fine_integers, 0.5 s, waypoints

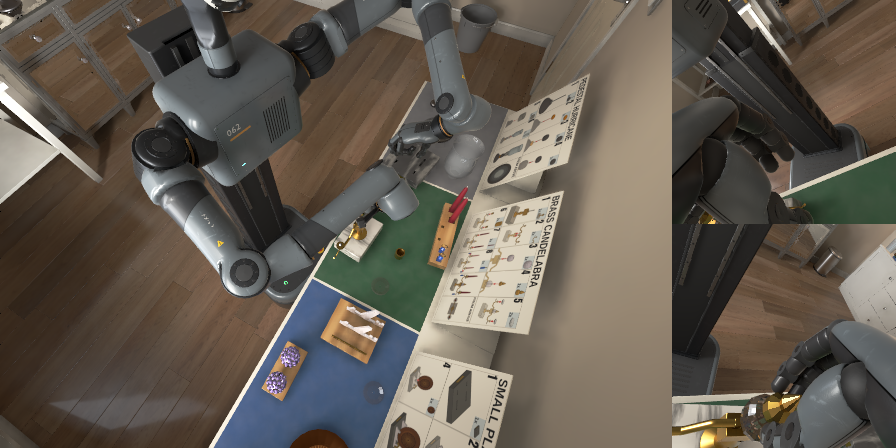R 380 102 196, 0 -1 -100, -92 38 0, 27, tips 16 25 124, 25 68 124, 6 69 125, -13 40 65. L 377 303 269, -1 1 -100, 90 43 -1, 45, tips 17 -16 124, 26 -77 125, 6 -78 125, -13 -40 67. Base. Camera 626 -285 996, -30 33 -89, 74 67 0
37958,10185,19594,17435,-26052,29,2705,1633,2509,12370,2545,6810,12415,560,6919,12512,-1315,4043,6520,37723,30252,26935,-16674,-26453,-41,4543,1670,-1571,12393,2631,-7732,12473,560,-7796,12474,-1313,-4050,6664,0,0,0

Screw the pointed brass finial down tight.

37942,10007,19674,17986,-25585,119,2759,1633,2435,12370,2545,6810,12515,560,6819,12412,-1316,4043,6661,37696,30197,26955,-16722,-26494,21,4585,1661,-1584,12393,2586,-7755,12473,560,-7802,12470,-1323,-4059,6615,17,0,-13
